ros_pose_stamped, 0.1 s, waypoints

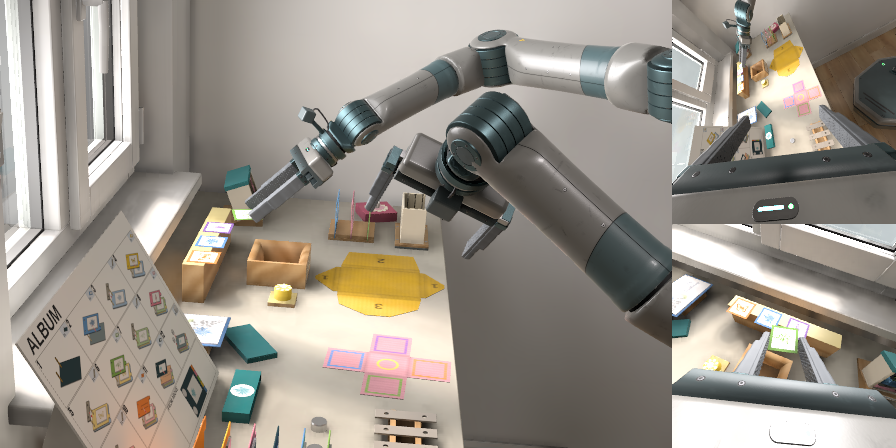R 726 -590 126, 74 -8 -66, -10 -100 1, 53. L 656 56 338, -7 -73 -68, -84 41 -36, 128. Base. Camera 1132 1141 784, -29 -89 -36, -95 29 6
right_pose: {position: {x: 0.7257, y: -0.5898, z: 0.1264}, orientation: {x: 0.911, y: -0.041, z: 0.409, w: 0.026}}
right_gripper: {position: 0.0534}
left_pose: {position: {x: 0.6556, y: 0.0558, z: 0.3385}, orientation: {x: 0.424, y: -0.812, z: 0.338, w: 0.217}}
left_gripper: {position: 0.1280}
base: {forward: 0.0000, left: 0.0000, turn_left: 0.000}

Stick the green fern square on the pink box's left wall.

right_pose: {position: {x: 0.7038, y: -0.4907, z: 0.1314}, orientation: {x: 0.913, y: 0.077, z: 0.399, w: -0.029}}
right_gripper: {position: 0.0499}
left_pose: {position: {x: 0.6555, y: 0.0553, z: 0.3384}, orientation: {x: 0.424, y: -0.812, z: 0.338, w: 0.217}}
base: {forward: 0.0000, left: -0.0003, turn_left: 0.000}
